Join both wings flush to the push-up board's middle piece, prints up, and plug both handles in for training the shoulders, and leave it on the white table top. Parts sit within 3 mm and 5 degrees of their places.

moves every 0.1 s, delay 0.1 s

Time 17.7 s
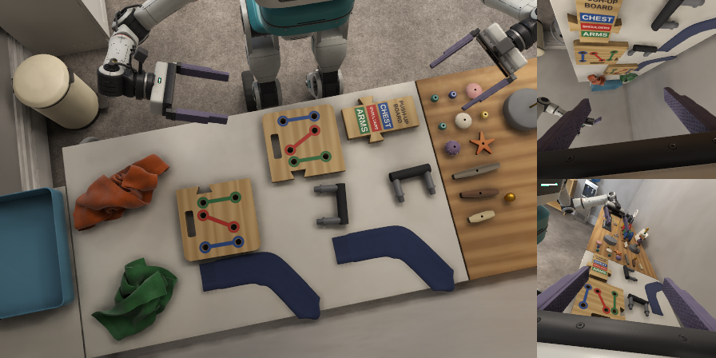C580 R474744340597524494503463407128e402774404 L616762354422536450554500416128e648782445

hold
L500503497499499497500
L501507492498496493500
L501513485497493488500
L501519479496491482500
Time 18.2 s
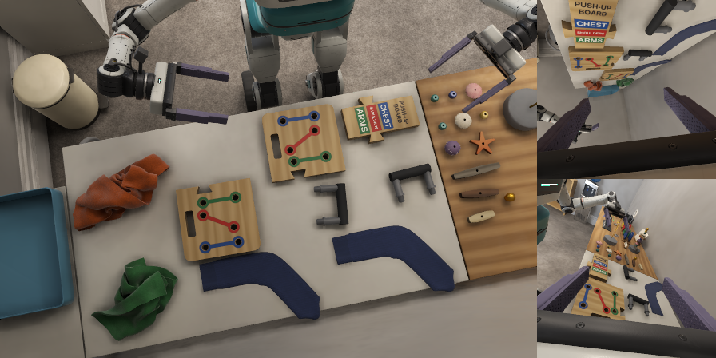C580 R474744340597524494503463407128e402774404 L617765352427541446557494418128e648782446

L501525473498489476500
L502529469500488472500
L503528469502490472500
L503526473505492475500e513476476
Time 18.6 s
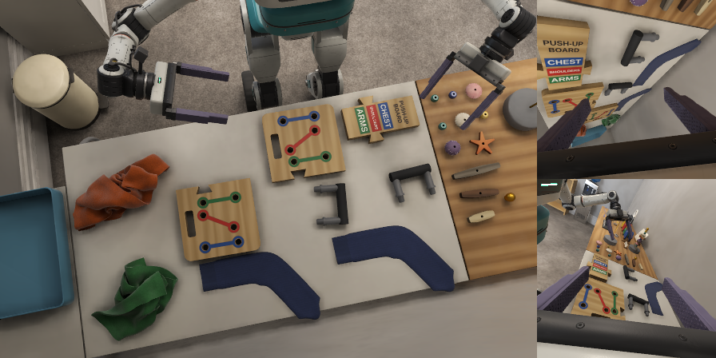C580 R474744341597524494503463407128e402774404 L617776339456563435562470428128e652777446

L503521479506493481500
L502515485505495487500
L501509491503498493500
L501503497501499497500
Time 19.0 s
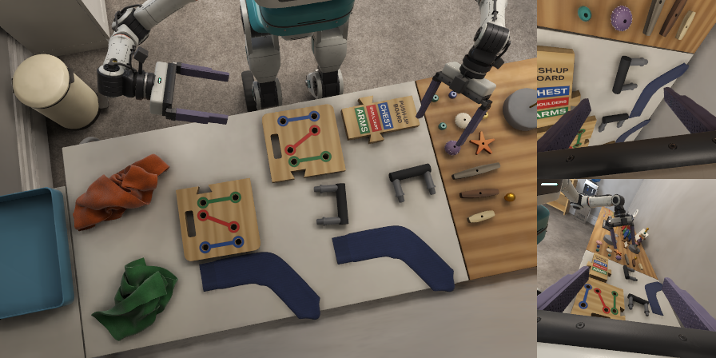C580 R474744340597524494503463407128e402774404 L618784331480576438559459430128e655770435

hold
hold
hold
B496500506
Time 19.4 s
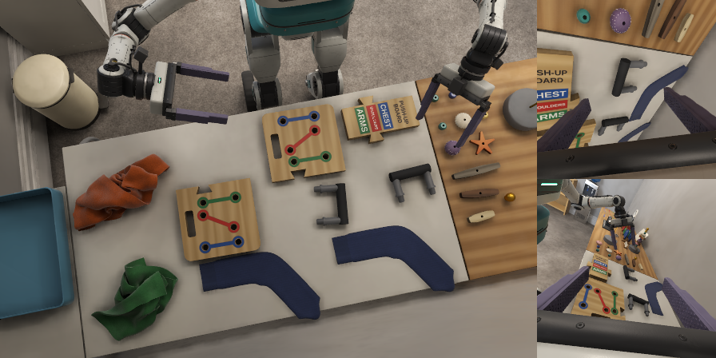C580 R474744341597524494503463407128e402774404 L618785331481577438559458431128e655770433

B486500520
B474499537
R501499502 B464498551
R501499501 L501499502 B459498559
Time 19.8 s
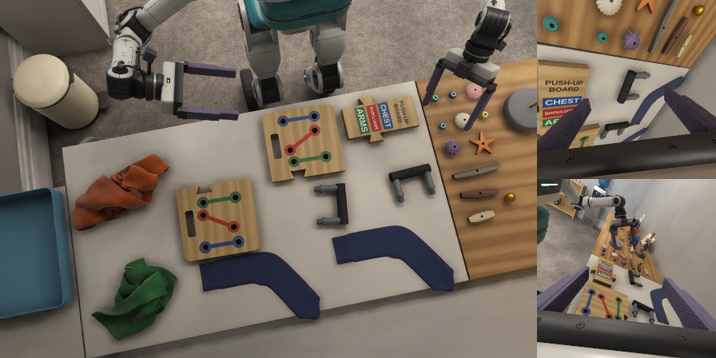C580 R482744344597524502511463408128e404774402 L626785346486577437564459436128e654770447

B459498560
B464498553
B473499540
L499501498 B484499523
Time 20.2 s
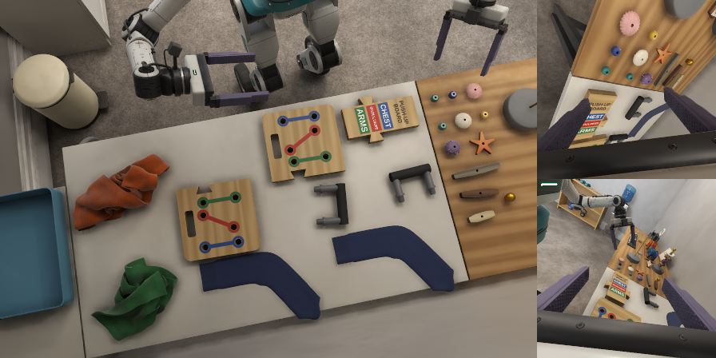C580 R496744356595524519527462411128e409773399 L637785382497576435574458448128e648770487

R500501498
R499501498 L499501497
R499501499
hold
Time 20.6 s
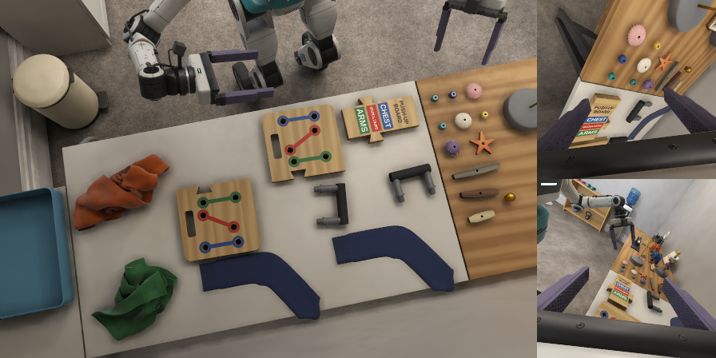C580 R497744357595524521529463412128e410774398 L638785387499576436576458450128e645770496

hold
hold
hold
R501509494500502502460
R503519486501504504460
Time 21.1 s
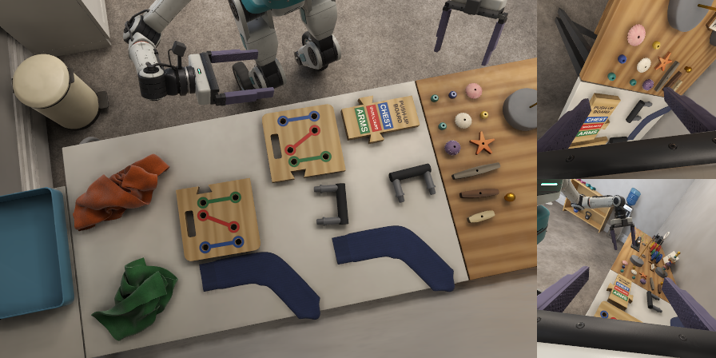C580 R497744357595524521529463412128e410774398 L638785387499576436576458450128e645770495

R505531476502506507460
R506541468503508510500
R506548464503510511460
R507551462503511512460
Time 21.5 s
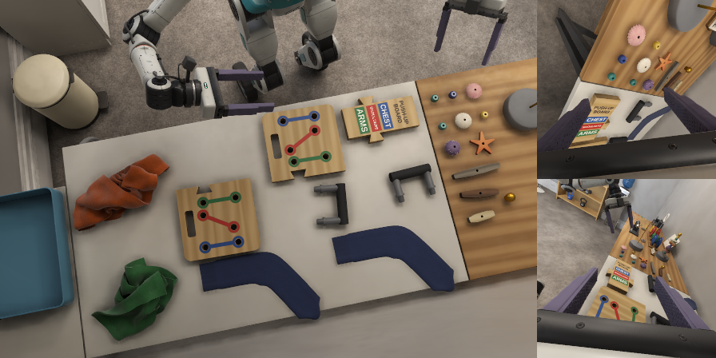C580 R499758347593533514525468408088e410773398 L638785387499576436576458450128e645770495

R507553461504514513460
R507553462505517513460
R506550468507522514460
R505546474508528514500
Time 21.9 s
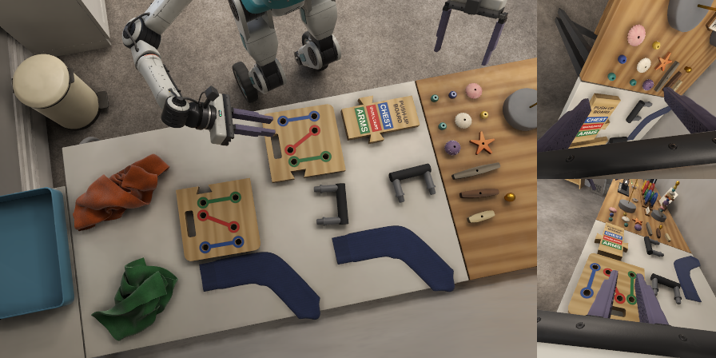C580 R502781330587550499511478403020e411771395 L638785387499576436576458450128e645770495

R504537484508531513500
R503527493508532511500e491488503
R503518502508533509500e496493500
R502512508508533507500e503501496
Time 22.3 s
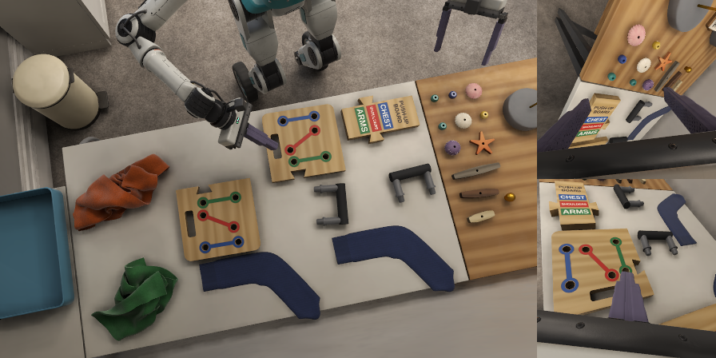C580 R504798323568568471471489405000e407767396 L638785387499576436576458450128e645770495

R500508511508533506500e512512492
R499506513509533505500e522521487
R498505514509534503500e531526484
R498506515509534503500
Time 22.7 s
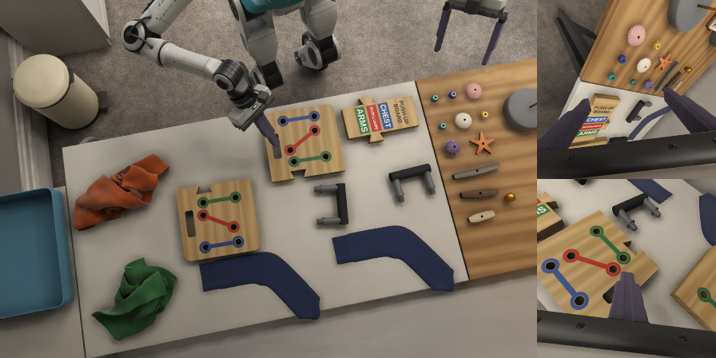C580 R504802328541578453429495430000e412771392 L638785387499576436576458450128e645770495

R499508515509532502500
R500510513508529501500e534511481
R500512508507522501500e520499484
R500512502505514500500e510496489
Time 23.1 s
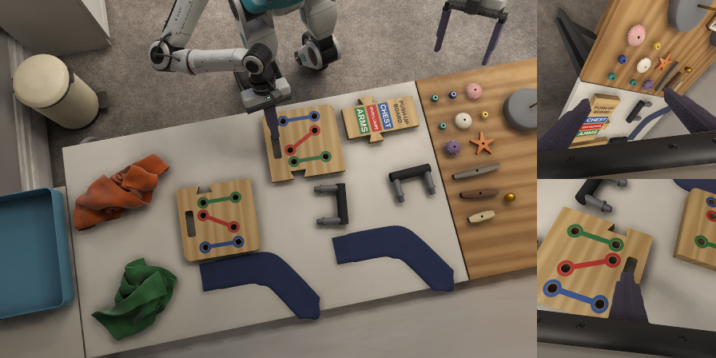C580 R504806334515585450404499471000e428780384 L638785387499577436576458450128e645770495

R500508500502507500500e504498495
R500503500
hold
hold
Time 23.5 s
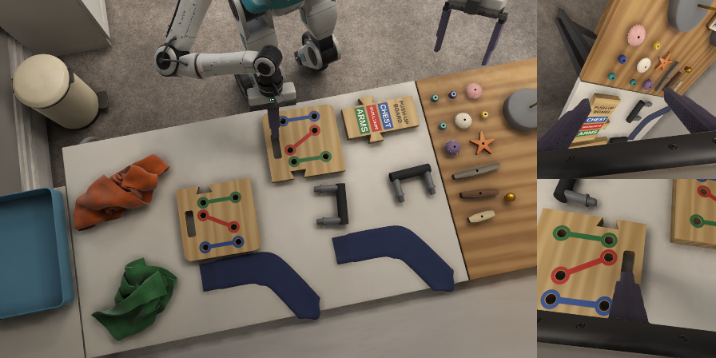C580 R504809335508587452401500484000e431779381 L638785387499576436576458450128e645770495

R500507496e495495499
R500513493e493491498
R500515492e495495500
R501514492
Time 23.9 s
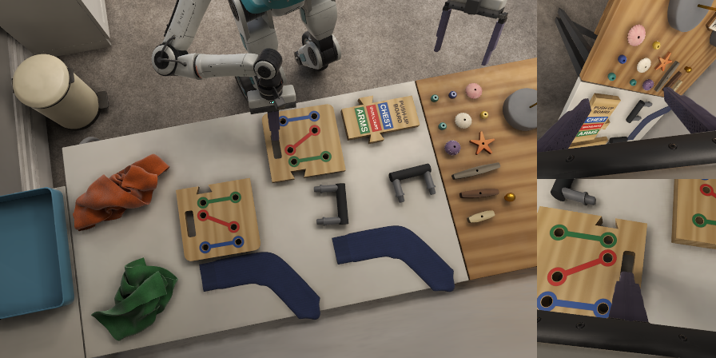C580 R504812333508587452401500484000e430777381 L638785387499576436576458450128e645770495

R501514492
R502513492
R502513493
R501511494500500500530
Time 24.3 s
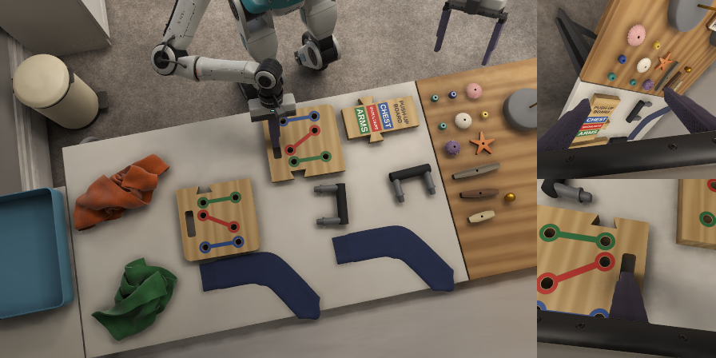C580 R505818330508587452401500484000e429778382 L638785387499576436576458450128e645770495

R500507497
R500503499
hold
hold
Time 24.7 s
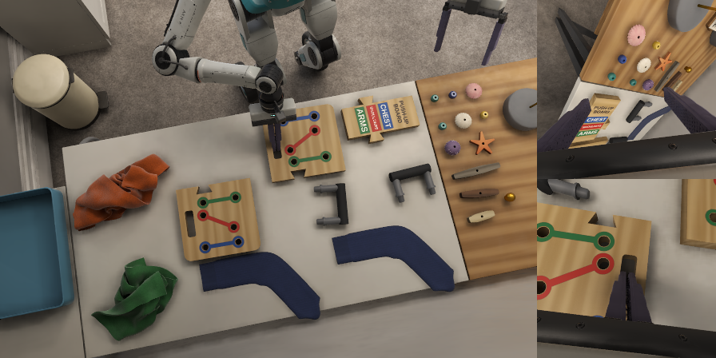C580 R505822328508587452401500484004e430779382 L638785387499576436576458450128e645770495

hold
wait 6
R500489500 L498501498500506497494
R500478500 L495503495500512494500
R501468497 L492504493500519491500
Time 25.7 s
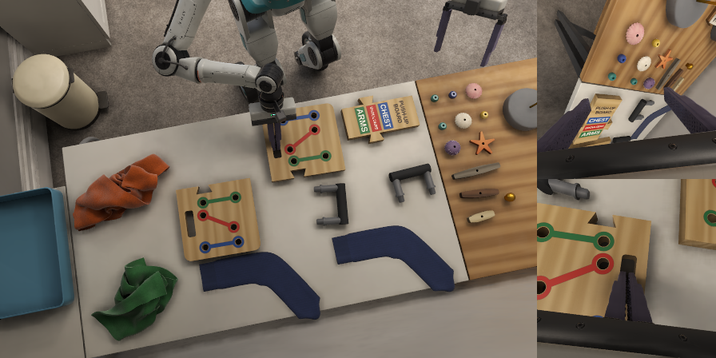C580 R505819328507588452401499483004e430779382 L637785386497577436571456445128e645770495

R502466494500500498500 L489505492500526488500
R502467480 L488505490499529486500
R501468466 L488506489498530486500
R501470457 L488507489498531486500
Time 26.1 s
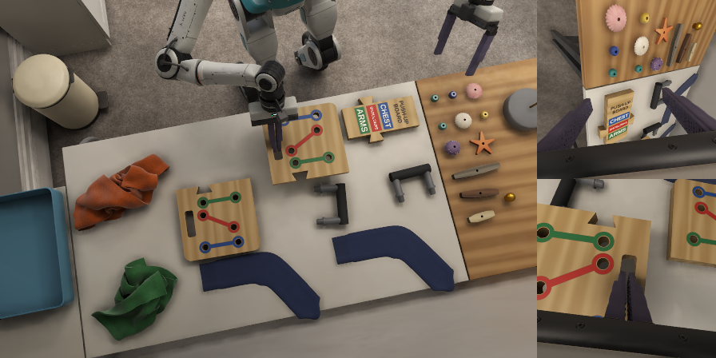C580 R505806322507588452401498483004e433775377 L632788382487578438535445424122e645770491

R501472453 L488506490497532485500
R501473452 L488506490496532485500
R501473452 L488506490495531486500
R501473452 L488506490495531487500
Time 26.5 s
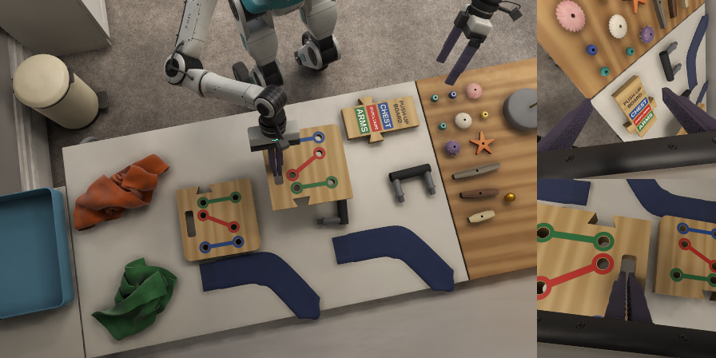C580 R505794301507588453401498483004e441768369 L627791377475579444483440422122e645771483

R501475455 L488506490495531487500
R501479464 L488506490494532487500
R501484475 L489506490493532488500
R501490487 L489505490492531488500
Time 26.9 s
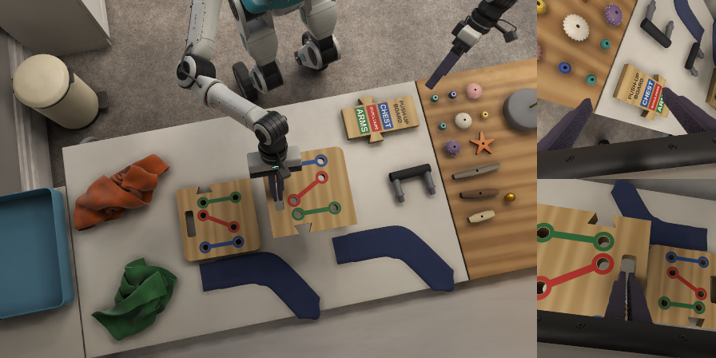C580 R505785283507588453401499484004e451759363 L622793372465581452438442447122e644771474

R501496496 L488505491492531488500
L489506491491532489500
L489506491491532490500
L489506491490531490500
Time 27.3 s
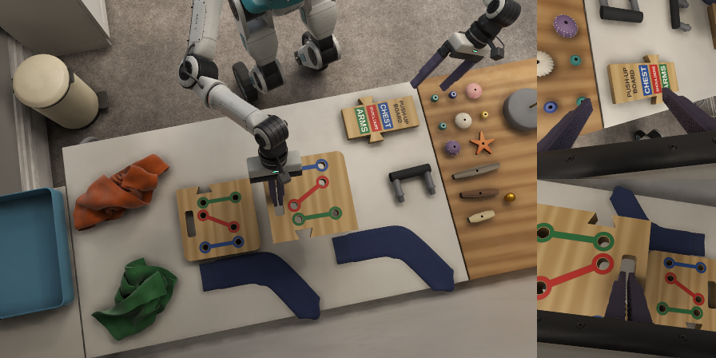C580 R505784281507588452401498484004e453757362 L617796368457581461413451492122e642770465

L489505490490531490500
L489506490490532491500
L489506491490532491500
L490506491489532492500
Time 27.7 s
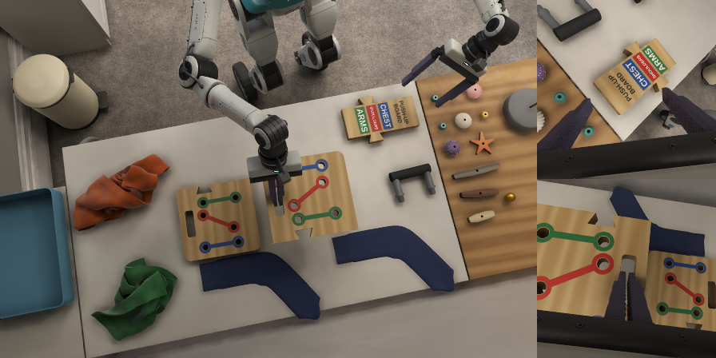C580 R505784281507588452401498484004e453757362 L612799363452583471416466542122e638769455

L490506491488532493500
L489507491488532493500
L488509491489531494500
L487510490489530495500
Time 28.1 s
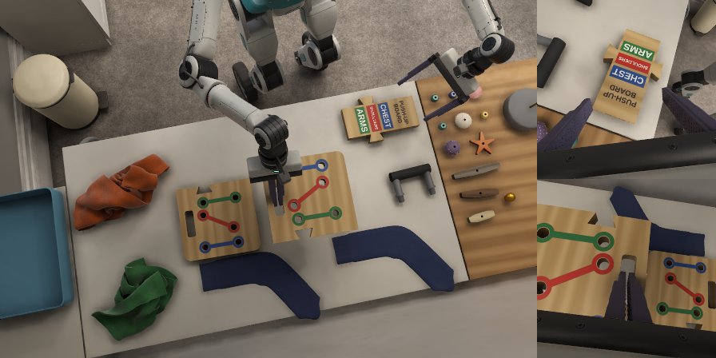C580 R505784281507588452401498484004e453757362 L607802360449584480440482578122e634766445

L487512491489528495500
L489513493492520496500
L491511495495512498500
L494507498497506499500
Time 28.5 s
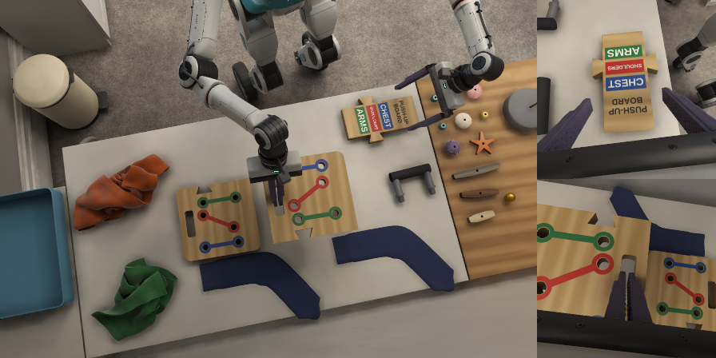C580 R505784281507588452401498484004e453757362 L601808355448585490477498597122e628764436

hold
hold
hold
hold
hold
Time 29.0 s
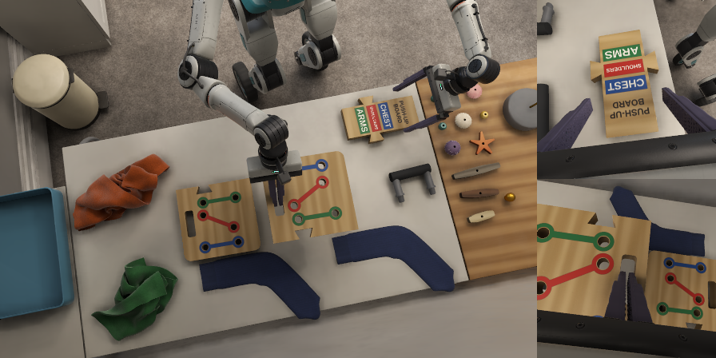C580 R505784281507588452401499484004e453757362 L600809355448585490480500598122e627764436

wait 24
L499501500
L496506500
L492512499
L490515499500500501500
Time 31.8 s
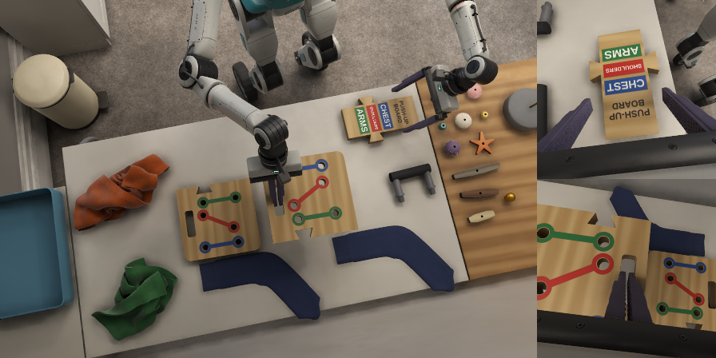C580 R505784281507588452401499484004e453757362 L599811355448585490480500598122e626765436

L490514499
L491514499
L492513498
L492513499
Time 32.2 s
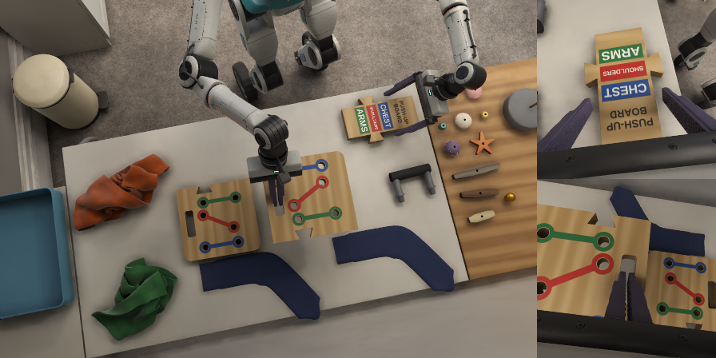C580 R505784281507588452401499484004e453757362 L595817354447584490481500598122e624768436

L493511499
L496506500
hold
hold
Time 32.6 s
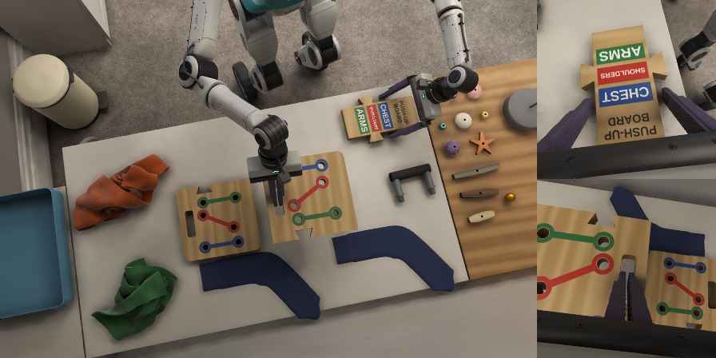C580 R505784281507588452401499484004e453757362 L592821354447584490481500598122e622770435

L501500500500500500460
L500500500500500500460
L500499500500500500460
L500499501500500500468
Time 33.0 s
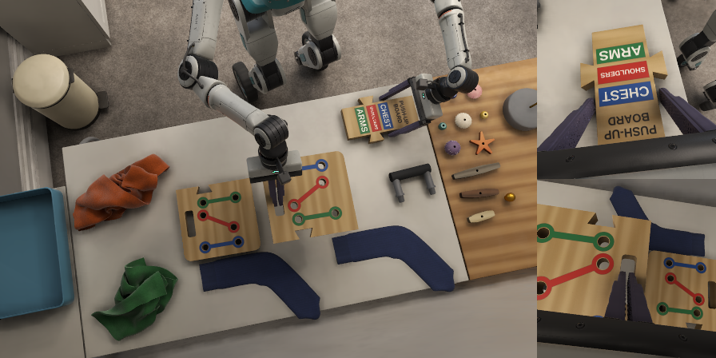C580 R505784281507588452401499484004e453757362 L593821354448585490480500598102e622770435

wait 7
L500499500
hold
hold
hold
hold
hold
R491498496 L500488500
R480498491 L500478500
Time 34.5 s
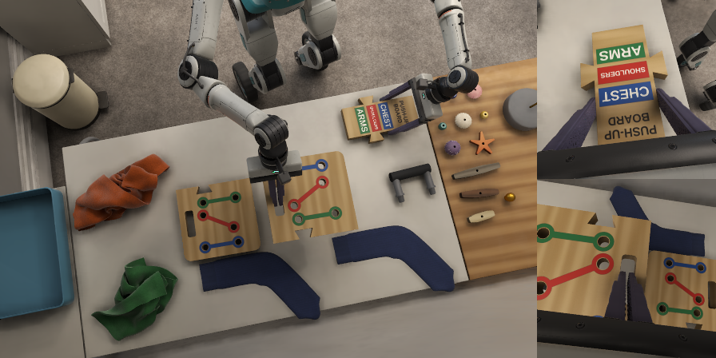C580 R505784281507588452401499484004e453757362 L593821354448585490481500598100e622770435

R468498486 L499472500
R460497482 L498472499500498500500e505489498
R456497480 L494477491500493500500e503490497
R458498480 L486483484500488501500
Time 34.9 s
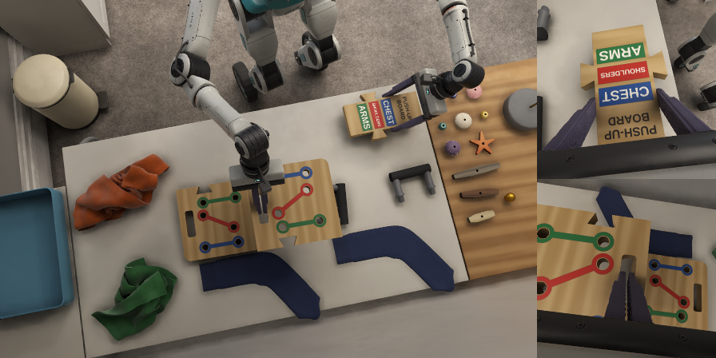C580 R492785274507588452401499483004e447756363 L592811353449585489479500598100e624766435

R466498484 L479489476499482501500
R477497490 L476492470499477501500
R489497496 L474494469500475501500
L474495470500475501500
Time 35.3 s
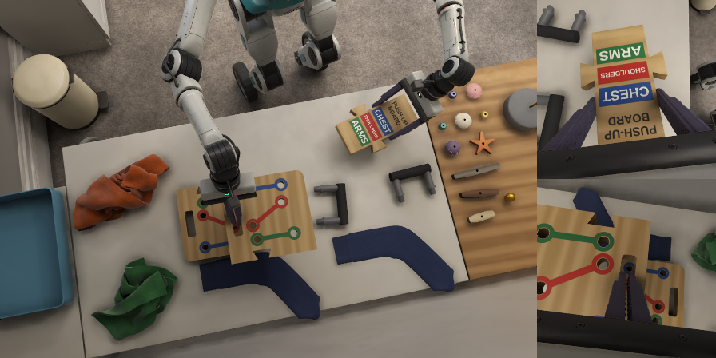C580 R477785267507588452401499483004e443753363 L584806343453585476453500588100e621766432

L474497475499475501500
R501497501 L475498482499474501500
L475499489500474501500
L475499496500474501500
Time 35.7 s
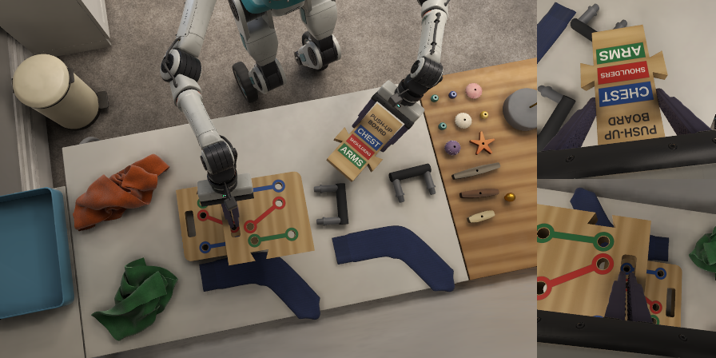C580 R476785266507588452401499484004e443753363 L573805331467585459422500563100e615769429

L476500503500474501500
L476501510500475501500
L476502516500476501500
L477503520500475501500
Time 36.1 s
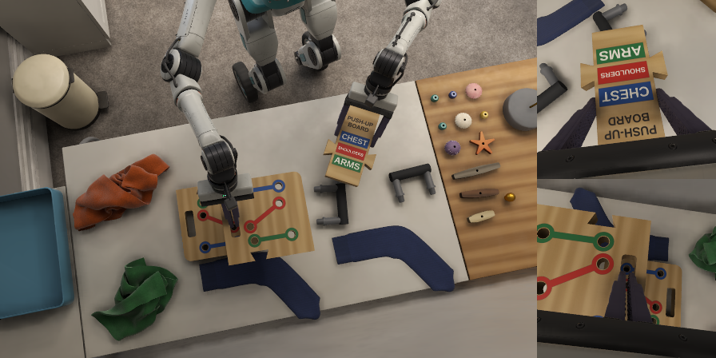C580 R476785266507588452401498484004e443753363 L562806332486585449404500527100e608773427

L479504520500476501500
L481507519500479501500
L486510514500485500500
L491511509500491500500
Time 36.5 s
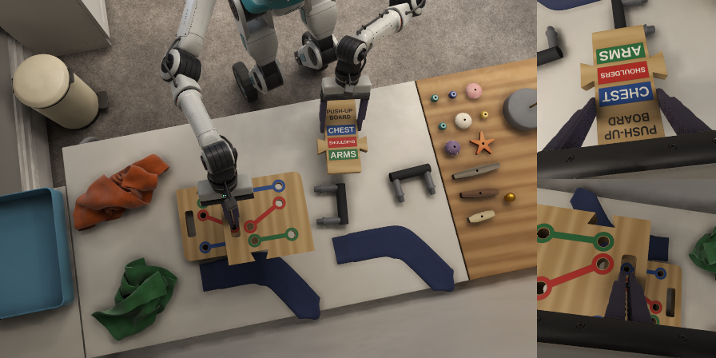C580 R476785266507588452401499484004e443753363 L552809340504585448400499491100e598778426

hold
L499501501499499500500
hold
hold
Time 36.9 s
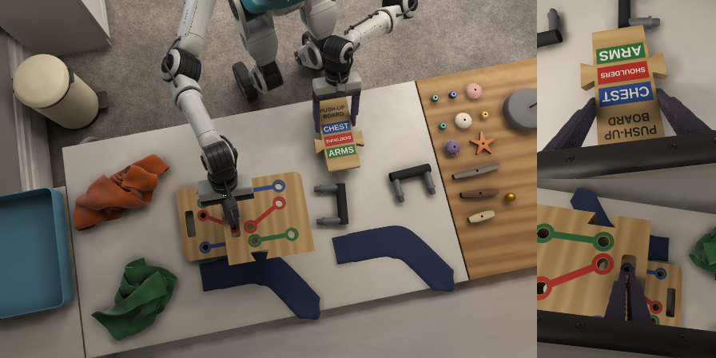C580 R476785266507588452401499484004e443753363 L550812342509585448402499482100e595780426

L500498501
hold
hold
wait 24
L501506500499499500500
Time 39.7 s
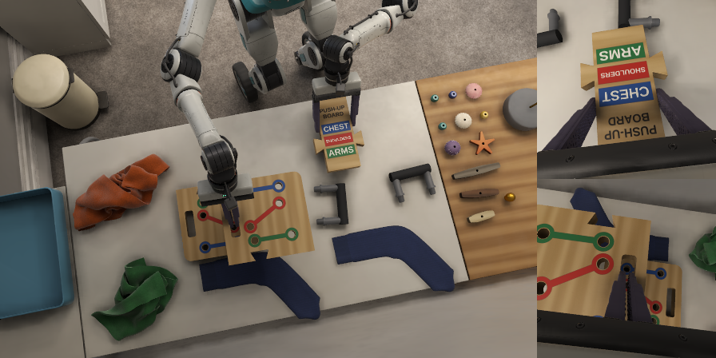C580 R476785266507588452401499484004e443753363 L550812342509585448402500482100e595780426

L501514500498499500500
L501515501
L500511501
L500510500e501501501
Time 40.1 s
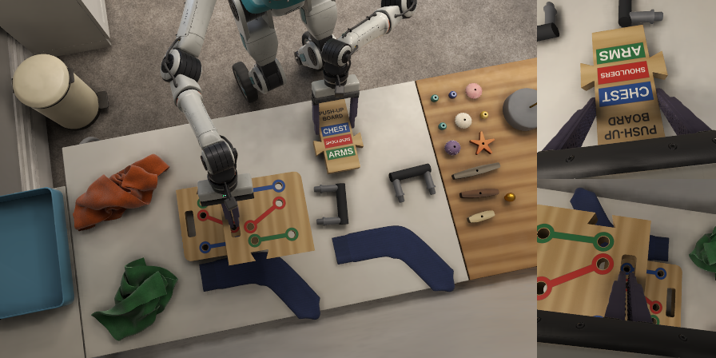C580 R476785266507588452401499484004e443753363 L550818342509584447402499481100e595783428

L500511500500500500514
hold
hold
L500500501
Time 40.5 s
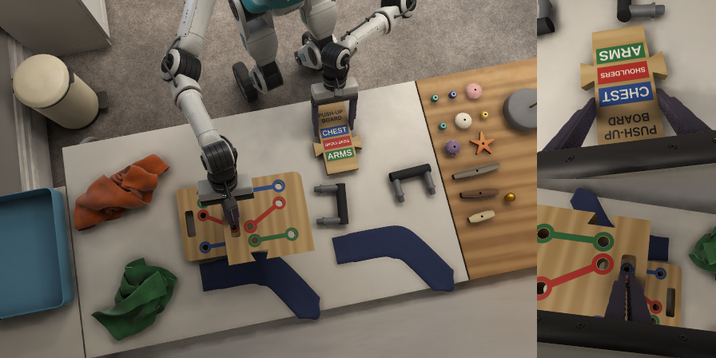C580 R476785267507588452401499484004e443753363 L550821342510585447402500481100e595784429

hold
hold
hold
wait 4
R505499505500496498500 L499491506
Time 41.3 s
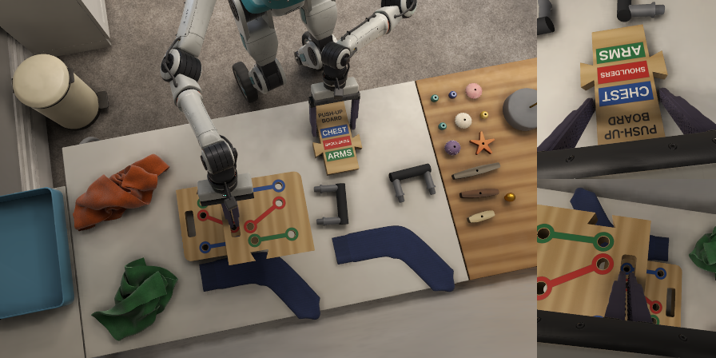C580 R476785267507588452401499484004e443753363 L550821342509584447402499481114e595784429

R510502509500491498500 L498483511
R514505514500485498500 L498478514
R519506517500480498500 L500477514
R522508520500478498500e490512508 L510479515
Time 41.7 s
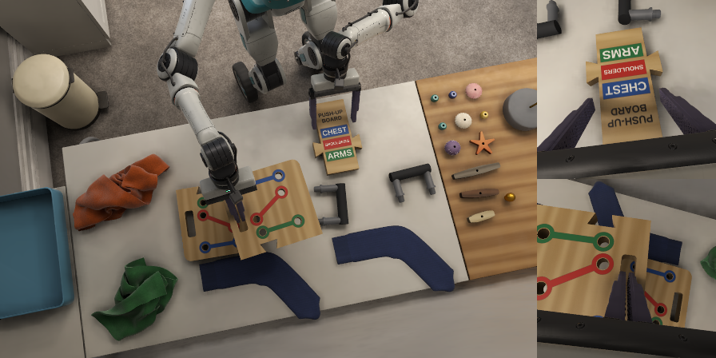C580 R481787271515588454406499466004e440755365 L550814347509584447402499481114e596783429

R523508522500477497500e492512507 L523482515
R523509523500477498500 L537483516
R522509522500477498500 L547483517
R522509523501477498500 L552485518
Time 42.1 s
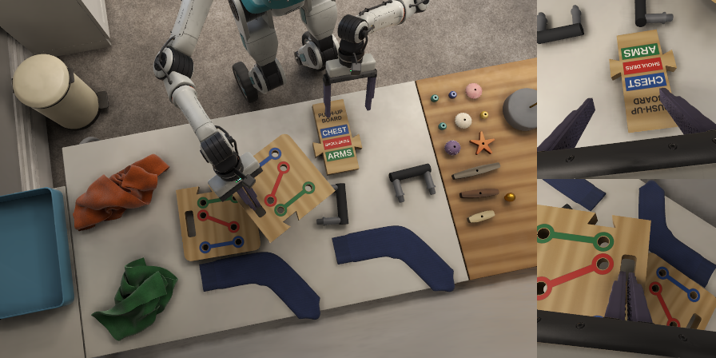C580 R491792281531587462424499435004e437759368 L562806354509584447402499481114e605782432

R522508523501477498500 L553486517e538494523
R522509523501477498500 L553487518e537492526
R522509523502477498500 L553487519e534492529
R521509524502477499500 L552487521
